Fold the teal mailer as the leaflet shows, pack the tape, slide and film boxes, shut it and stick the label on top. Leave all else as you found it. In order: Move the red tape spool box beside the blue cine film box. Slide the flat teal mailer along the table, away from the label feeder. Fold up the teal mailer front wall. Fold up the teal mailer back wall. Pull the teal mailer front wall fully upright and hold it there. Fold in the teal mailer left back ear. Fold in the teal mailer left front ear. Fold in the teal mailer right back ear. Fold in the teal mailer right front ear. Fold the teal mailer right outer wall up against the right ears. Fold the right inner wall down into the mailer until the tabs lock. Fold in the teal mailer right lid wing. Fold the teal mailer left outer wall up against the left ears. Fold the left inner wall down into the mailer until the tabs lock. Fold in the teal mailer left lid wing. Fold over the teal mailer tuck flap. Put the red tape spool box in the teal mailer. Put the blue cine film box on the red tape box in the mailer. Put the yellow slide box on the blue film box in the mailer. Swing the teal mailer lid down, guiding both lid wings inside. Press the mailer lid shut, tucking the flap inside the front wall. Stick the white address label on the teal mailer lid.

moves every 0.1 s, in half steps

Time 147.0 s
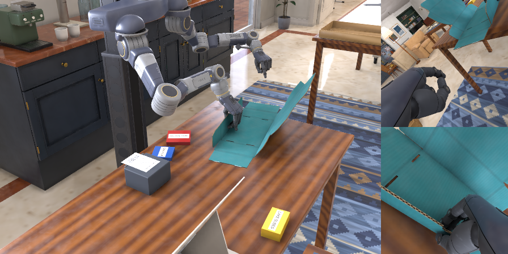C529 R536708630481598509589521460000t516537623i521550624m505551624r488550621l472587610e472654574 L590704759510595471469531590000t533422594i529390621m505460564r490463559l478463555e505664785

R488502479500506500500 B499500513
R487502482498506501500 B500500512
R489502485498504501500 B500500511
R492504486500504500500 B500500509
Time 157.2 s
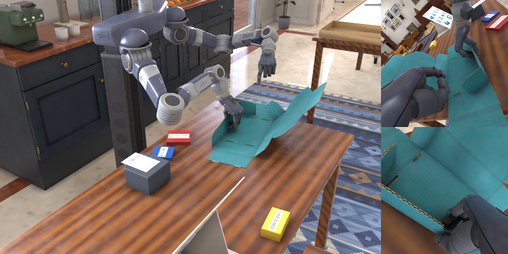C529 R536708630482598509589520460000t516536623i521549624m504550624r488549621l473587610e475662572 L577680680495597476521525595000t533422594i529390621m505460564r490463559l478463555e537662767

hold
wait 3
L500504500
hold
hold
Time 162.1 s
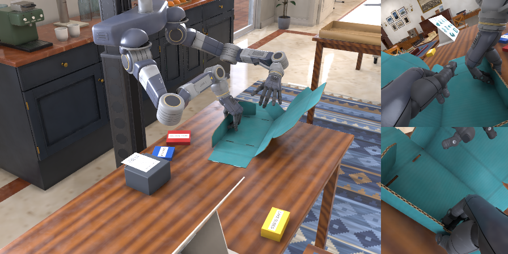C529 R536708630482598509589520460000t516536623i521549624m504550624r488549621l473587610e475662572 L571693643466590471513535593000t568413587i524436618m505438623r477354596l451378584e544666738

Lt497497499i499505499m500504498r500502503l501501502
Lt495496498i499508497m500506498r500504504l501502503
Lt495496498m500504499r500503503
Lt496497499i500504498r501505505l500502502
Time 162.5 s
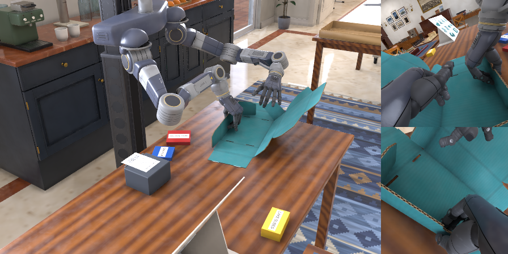C529 R536708630482598509589520460000t516536623i521549624m504550624r488549621l473587610e475662572 L571693643466590471513535593000t564409585i522443616m505444621r478359601l452380587e544666738

Lt497498499r501507507
L501506497r501507506l501502502
L502512495496504500500r501507506l501504503
L503518492494508501500t499500500r501508505l501504504
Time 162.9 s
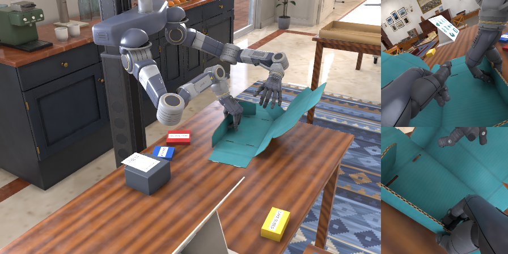C529 R536708630482598509589520460000t516536623i521549624m504550624r488549621l473587610e475662572 L572694643466589471514536592000t561407584i523445615m505444621r479367609l453383590e544666737

L504522489494508501500r501508506l501506505
L502518490496506500500r501509505l502506505
Lr501509505l502505504
Lr501509504l502506504
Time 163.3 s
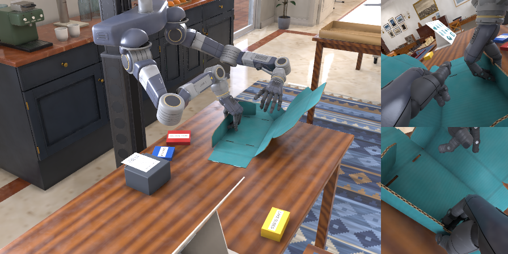C529 R536708630482598509589520460000t516536623i521549624m504550624r488549621l473587610e475662572 L572697641464588469518539590000t560407584i523445615m505444621r480377616l455390596e544667733

Lr501510505l501506504
Lr501510504l501507504
Lr501510503l502507504
Lr501509502l502506503
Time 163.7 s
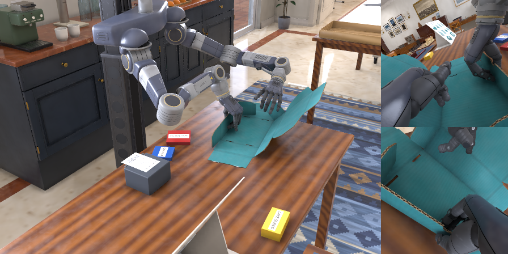C529 R536708630482598509589520460000t516536623i521549624m504550624r488549621l473587610e475662572 L572697641465588469518539590000t560407584i523445615m505444621r482392622l457399601e544667733

Lr501510502l502506503
Lr501511502l501506502
Lr501511502l501506502
Lr501510501l501506502
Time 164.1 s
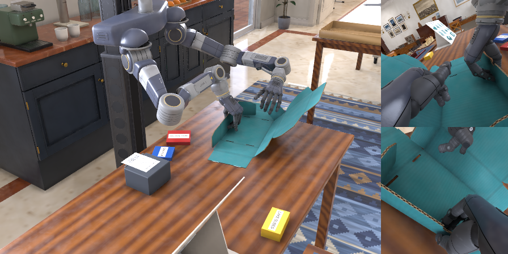C529 R536708630482598509589520460000t516536623i521549624m504550624r488549621l473587610e475662572 L572697641465588469518539590000t560407584i523445615m505444621r483405624l459407605e544667733

Lr501510501l502506502
Lr501509500l502506501
Lr501509500l502505501
Lr501508499l501505501
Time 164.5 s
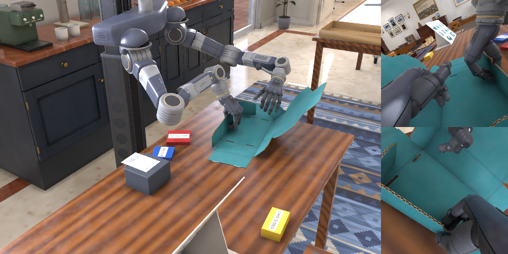C529 R536708630482598509589520460000t516536623i521549624m504550624r488549621l473587610e475662572 L572697641465588469518539590000t560407584i523445615m505444621r484416625l461414606e544667733

Lr501508499l501506501
Lr501507499l501505500
Lr501507499l501505500
Lr501507498l502505500
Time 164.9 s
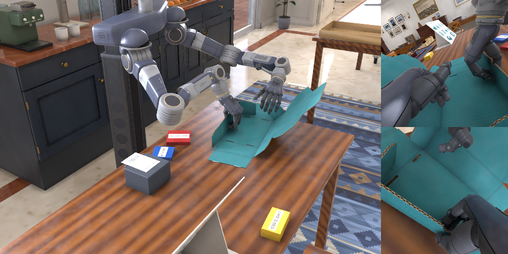C529 R536708630482598509589520460000t516536623i521549624m504550624r488549621l473587610e475662572 L572697641465588469518539590000t560407584i523445615m505444621r486427623l463421607e544667733

Lr501506498l502506500
Rt503528487r500499500 Lr501506498l502505500
Lr501506498l501505500
Lr501506498l501505499
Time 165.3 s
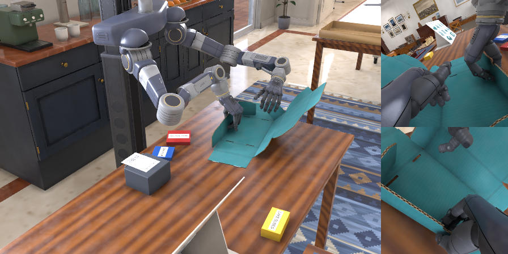C529 R536708630482598509589520460000t515537623i521549624m504550624r488549621l473587610e475662572 L572697641465588469518539590000t560407584i523445615m505444621r487436621l465428607e544667733

Lr501506498l501505499
Lr500505498l501505499
Lr500505498l501505499
Lr500504498l501505499
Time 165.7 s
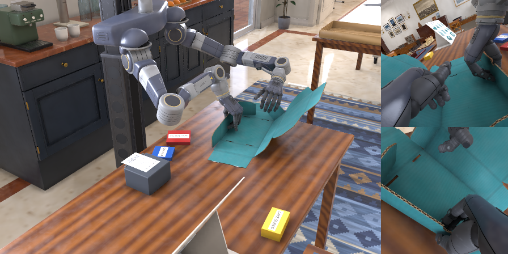C529 R536708630482598509589520460000t515537623i521549624m504550624r488549621l473587610e475662572 L572697641465588469518539590000t560407584i523445615m505444621r488442618l466434606e544667733

Lm500499500r501504498l501504499
Rr500497499 Li500499500l501503499
Lr500501499l501503499
Lm500499501l501503499
Lm500499501r500499500
Li500499501m500498501l500502499
Lr500499501l500502499
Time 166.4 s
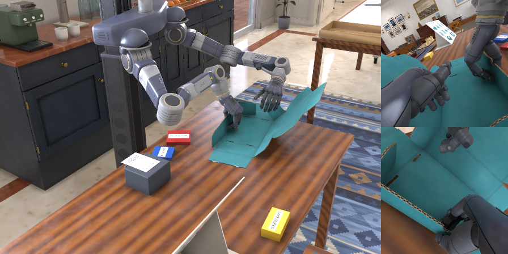C529 R536708630482598509589520460000t515536623i521549624m504550624r488549621l472587610e475662572 L572697641465588469518539590000t560407584i523444615m505443622r488446616l469441604e544667733

hold
Li500499500m500499500r500499500l500502500
Lr500499500
Li500499500l500501500
hold
Lm500499500
hold
hold
hold
hold
hold
hold
hold
hold
Lr500499500
hold
hold
hold
hold
hold
hold
hold
hold
hold
hold
hold
hold
Rm500498499r501496498
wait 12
L500530500
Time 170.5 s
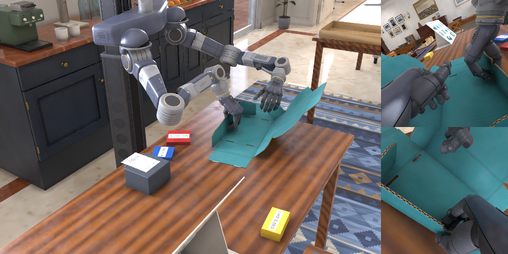C529 R536708630482598509589520460000t515536623i521549624m504550624r488549621l472587610e475662572 L572697641465588469518539590000t560407584i523442616m505440623r488444617l469444603e544667733

L501554502
L501556502
L496542502
L485526505
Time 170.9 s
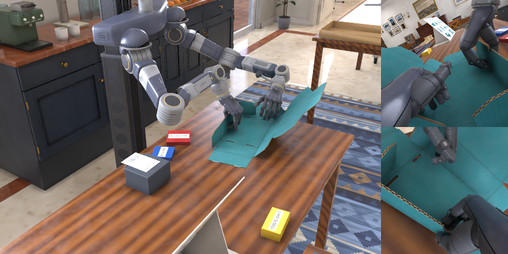C529 R536708630482598509589520460000t515536623i521549624m504550624r488549621l472587610e475662572 L572707641464588469518539590000t560407584i523442616m505440623r488444617l469444603e542671731

L476514511502500499500e495508524
L471510513504502498500
L467512515
L467514515503500501500
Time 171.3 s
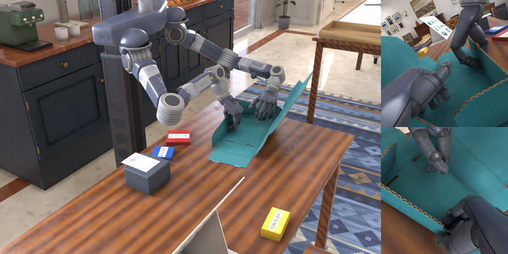C529 R536708630482598509589520460000t515537623i521549624m504550624r488549621l472587610e475662572 L567709644466589470519538591000t560407584i523442616m505440623r488444617l469444603e540674737

L467514515505500502500
L466514513
L468516512503502501500
L473518512
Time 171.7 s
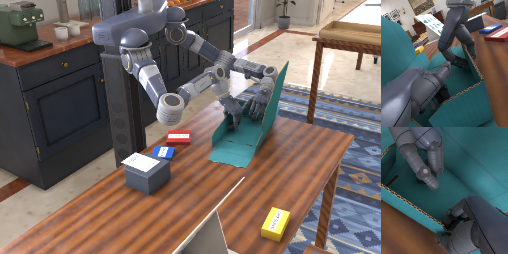C529 R536708630482598509589520460000t515536623i521549624m504550624r488549621l472587610e475662572 L560711647466590473520535591000t560407584i523442616m505440623r488444617l469444603e537677742

L478518510
L485520507503500501500
L491526504
L495528502503502503500
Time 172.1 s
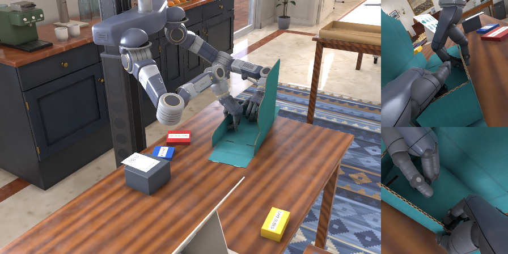C529 R536708630482598509589520460000t515537623i521549624m504550624r488549621l472587610e475662572 L558712648467590472520536591000t560407584i523442616m505439622r488443616l469444603e535679744

hold
hold
R497504499t503521491i499489495m500499499r500498499 L495530502
R497498499t501507498i499496499m500499500r500499500l500501500 L495534502
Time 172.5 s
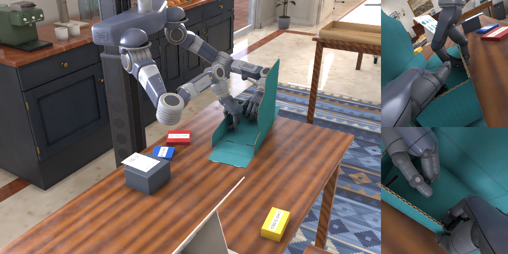C529 R536708630482598509589520460000t516537623i522549624m504551624r488549621l472587610e475662572 L558712648467590471520537591000t560407584i523442616m505439621r488443615l469444603e535679744

Rt500499500i499500500m500501500r500501500
R500500500t499498500i500501499m500502500r500502499l500502499
Rt500497500i500504500m500503500r500503500l500503499
Rt500497500i500504500m500504500r500504500l501503499
